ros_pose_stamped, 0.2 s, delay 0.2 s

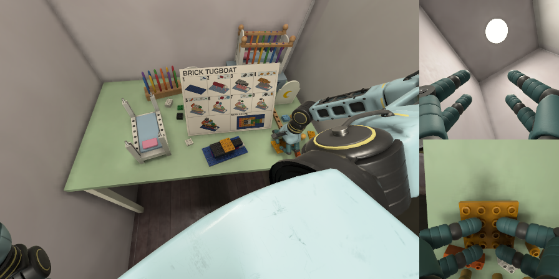R 229 -523 24, 0 0 -100, 96 -29 0, 14, tips 19 -15 108, 19 15 109, -19 15 109, -19 -15 109. L 293 214 490, 14 -27 95, -2 -96 -27, 46, tips 19 31 131, 19 -32 131, -19 -31 131, -19 31 131. Base. Head -34 57. Camera 108 -40 659, 44 -31 -84, -57 -82 0
right_pose: {position: {x: 0.2289, y: -0.5230, z: 0.0237}, orientation: {x: 0.802, y: 0.597, z: 0.000, w: 0.002}}
right_gripper: {position: 0.0142}
right_thumb: {thumb_x: 0.0185, thumb_y: -0.0152, thumb_z: 0.1083}
right_index: {index_x: 0.0186, index_y: 0.0152, index_z: 0.1086}
right_middle: {middle_x: -0.0186, middle_y: 0.0151, middle_z: 0.1086}
right_ring: {ring_x: -0.0186, ring_y: -0.0152, ring_z: 0.1086}
left_pose: {position: {x: 0.2934, y: 0.2141, z: 0.4899}, orientation: {x: 0.070, y: -0.137, z: 0.988, w: 0.003}}
left_gripper: {position: 0.0462}
left_thumb: {thumb_x: 0.0186, thumb_y: 0.0309, thumb_z: 0.1312}
left_index: {index_x: 0.0186, index_y: -0.0315, index_z: 0.1305}
left_middle: {middle_x: -0.0186, middle_y: -0.0315, middle_z: 0.1305}
left_ring: {ring_x: -0.0186, ring_y: 0.0309, ring_z: 0.1315}
base: {forward: 0.0000, left: 0.0000, turn_left: 0.000}
head: {pan: -0.602, tilt: 1.000}

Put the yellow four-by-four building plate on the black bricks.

right_pose: {position: {x: 0.2287, y: -0.5232, z: 0.0295}, orientation: {x: 0.802, y: 0.597, z: 0.000, w: 0.001}}
right_gripper: {position: 0.0000}
right_thumb: {thumb_x: 0.0185, thumb_y: -0.0023, thumb_z: 0.0984}
right_index: {index_x: 0.0186, index_y: -0.0036, index_z: 0.0928}
right_middle: {middle_x: -0.0186, middle_y: -0.0037, middle_z: 0.0927}
right_ring: {ring_x: -0.0186, ring_y: 0.0036, ring_z: 0.0928}
left_pose: {position: {x: 0.2936, y: 0.2141, z: 0.4899}, orientation: {x: 0.070, y: -0.137, z: 0.988, w: 0.003}}
left_gripper: {position: 0.0465}
left_thumb: {thumb_x: 0.0186, thumb_y: 0.0317, thumb_z: 0.1305}
left_index: {index_x: 0.0186, index_y: -0.0318, index_z: 0.1306}
left_middle: {middle_x: -0.0186, middle_y: -0.0318, middle_z: 0.1306}
left_ring: {ring_x: -0.0186, ring_y: 0.0308, ring_z: 0.1315}
base: {forward: 0.0001, left: -0.0001, turn_left: 0.000}
